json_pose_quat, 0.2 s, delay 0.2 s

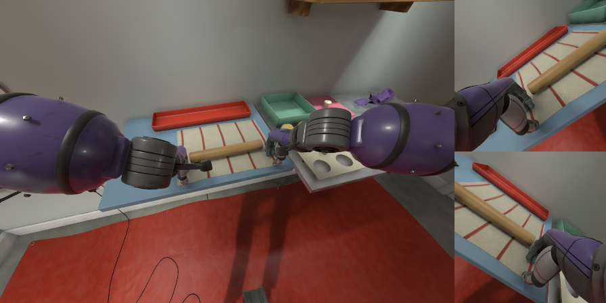R 464 -233 19, 0 0 -100, 100 1 0, 26, tips 15 26 124, 21 67 125, 4 67 125, -12 68 122. L 462 49 19, 0 0 -100, -100 0 0, 26, tips 15 -27 124, 21 -67 126, 4 -68 125, -13 -68 122. Base. Camera 191 -18 400, 65 -15 -75, -23 -97 0
{"right": {"position": [0.464, -0.233, 0.019], "rotation": [0.000, -0.704, -0.710, 0.001], "gripper": 0.026, "thumb": [0.015, 0.026, 0.124], "index": [0.021, 0.067, 0.125], "middle": [0.004, 0.067, 0.125], "ring": [-0.012, 0.068, 0.122]}, "left": {"position": [0.462, 0.049, 0.019], "rotation": [0.000, 0.708, -0.706, 0.001], "gripper": 0.026, "thumb": [0.015, -0.027, 0.124], "index": [0.021, -0.067, 0.126], "middle": [0.004, -0.068, 0.125], "ring": [-0.013, -0.068, 0.122]}, "base": [0.000, 0.000, 0.000]}

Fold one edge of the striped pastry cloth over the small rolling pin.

{"right": {"position": [0.464, -0.233, 0.016], "index": [0.021, 0.067, 0.126]}, "left": {"position": [0.462, 0.049, 0.015], "rotation": [0.001, 0.709, -0.705, 0.001]}}
